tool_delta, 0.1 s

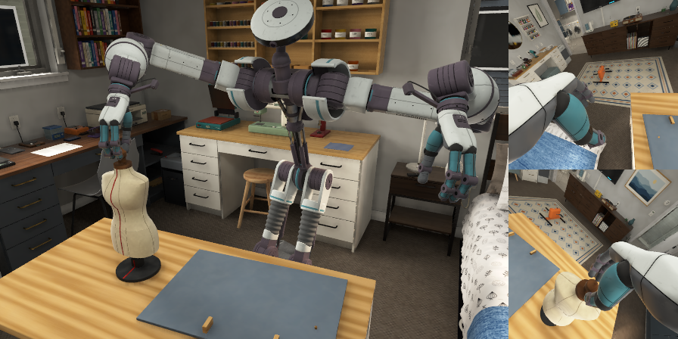R -411 325 1047, -2 100 0, -19 0 -98, 37, tips 21 29 153, 34 86 155, 9 86 154. L 403 324 751, -23 97 -3, -11 0 99, 76, tips 21 -10 154, 30 -106 155, 6 -106 155. Camera 754, -1 35 94, 100 2 0

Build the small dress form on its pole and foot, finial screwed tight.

R501500500499502493492t500503500i500495500m500497500 L500500500500500500501t500500500i500500500m500500500
